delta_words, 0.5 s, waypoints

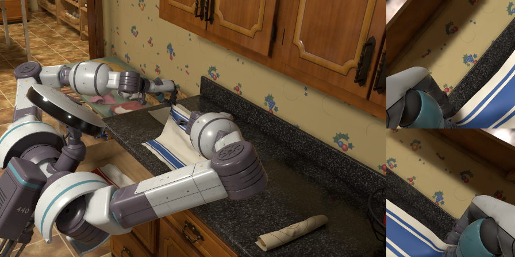R 178 862 1533, 29 89 36, 56 -47 69, 0, tips 23 50 154, 31 63 155, 8 60 154. L -47 861 1830, 29 84 45, -82 46 -35, 0, tips 20 -48 153, 30 -63 155, 6 -59 153. Base. Camera 1957, 3 47 88, 100 -6 0

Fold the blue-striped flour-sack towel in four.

R right 18 down 26 away 13 tipleft 1 open 1t503535484i497475488m499490495 L right 17 down 27 away 13 tipleft 1t505465484i498525488m501509495 B500500500
